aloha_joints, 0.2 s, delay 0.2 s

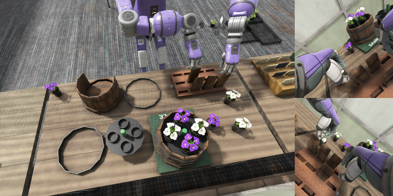R joints 93 8 -89 92 43 -84 82, 494 103 206, 0 0 -100, 100 9 0, 27, tips 15 26 125, 21 68 125, 3 68 125, -13 68 121. L joints 116 52 -119 91 76 -37 35, 572 247 204, 0 0 -100, -97 25 0, 26, tips 15 -26 125, 21 -68 125, 4 -67 125, -13 -67 122. Torso joints 511. Base. Camera 1019 -270 838, -50 10 -86, 24 97 -3
[2.024, 0.913, -2.084, 1.594, 1.329, -0.647, 0.607, 0.28, 0.015, -0.026, 0.125, 0.021, -0.068, 0.125, 0.004, -0.067, 0.125, -0.013, -0.067, 0.122, 1.627, 0.134, -1.552, 1.614, 0.746, -1.462, 1.427, 0.28, 0.015, 0.026, 0.125, 0.021, 0.068, 0.125, 0.003, 0.068, 0.125, -0.013, 0.068, 0.121, 0.511, 0.000, 0.000, 0.000]

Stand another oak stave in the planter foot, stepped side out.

[1.935, 0.920, -2.101, 1.532, 1.168, -0.611, 0.813, 0.26, 0.015, -0.028, 0.125, 0.021, -0.067, 0.125, 0.004, -0.066, 0.125, -0.013, -0.067, 0.121, 1.547, -0.082, -1.597, 1.359, 0.657, -1.505, 1.580, 0.26, 0.015, 0.028, 0.125, 0.021, 0.066, 0.125, 0.004, 0.066, 0.125, -0.013, 0.067, 0.121, 0.511, 0.000, 0.000, 0.000]
